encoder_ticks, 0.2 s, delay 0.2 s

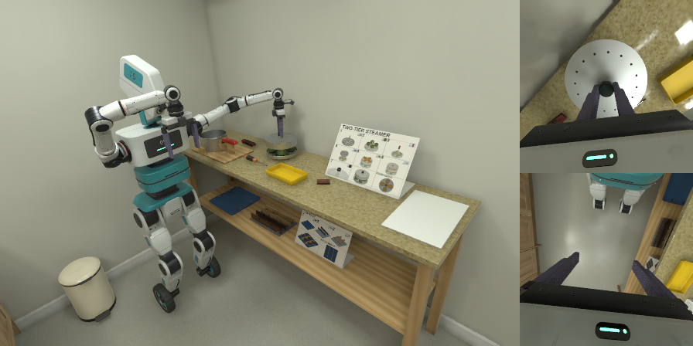R joints 139 13 -100 84 -43 97 -111, 371 -20 319, 0 0 -100, 0 100 0, 128. L joints 0 101 5 54 96 -100 -162, 303 729 153, 0 0 -100, 80 -61 0, 33. Torso joints 372. Base. Camera 1507 -649 800, -64 62 -45, 72 69 -9
3629,2197,906,3001,1558,3156,789,128,2043,3196,2109,2667,3142,909,207,33,372,0,0,2048

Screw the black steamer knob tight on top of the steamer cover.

3629,2198,906,3003,1558,3156,789,128,2036,3199,2114,2659,3150,907,177,1,372,0,0,2048
